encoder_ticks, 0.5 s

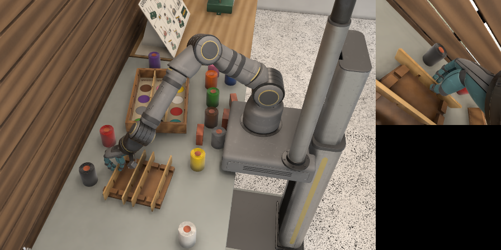R joints -6 48 38 94 93 -45 -80, 523 259 851, 0 0 -100, 100 -9 0, 12, tips 12 27 104, 18 52 105, 4 52 106. Torso joints 541. Base. Camera 138 1010 1878, 13 -69 -71, -98 -18 0
1977,2599,2484,3123,3104,1537,1135,12,12,27,104,18,52,105,4,52,106,541,0,0,2048

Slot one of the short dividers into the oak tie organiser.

1975,2604,2480,3123,3097,1540,1141,2,13,33,105,18,46,105,4,46,106,541,0,0,2048
